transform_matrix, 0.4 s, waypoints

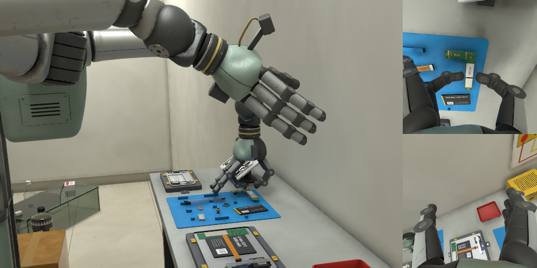R 441 -486 1188, 86 -9 -50, -29 -90 -33, 126, tips 0 -75 145, 23 74 147, 0 74 147, -23 74 147. L 561 29 876, 0 0 -100, 99 -10 0, 19, tips 0 19 129, 23 -101 131, 0 -17 131, -23 -103 129. Base. Camera 82 -1180 1298, 27 94 -20, 96 -28 -4
right matrix: 0.421 -0.287 0.860 0.441 -0.424 -0.901 -0.093 -0.486 0.802 -0.326 -0.501 1.188; gripper: 0.126; thumb: 0.000 -0.075 0.145; index: 0.023 0.074 0.147; middle: 0.000 0.074 0.147; ring: -0.023 0.074 0.147
left matrix: 0.104 0.995 -0.003 0.561 0.995 -0.104 -0.002 0.029 -0.002 -0.003 -1.000 0.876; gripper: 0.019; thumb: 0.000 0.019 0.129; index: 0.023 -0.101 0.131; middle: 0.000 -0.017 0.131; ring: -0.023 -0.103 0.129
base: 0.000 0.000 0.000

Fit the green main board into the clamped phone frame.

right matrix: 0.421 -0.287 0.861 0.440 -0.423 -0.901 -0.093 -0.486 0.802 -0.325 -0.501 1.189
left matrix: 0.105 0.995 -0.003 0.561 0.995 -0.105 -0.002 0.028 -0.002 -0.002 -1.000 0.863; index: 0.023 -0.103 0.129
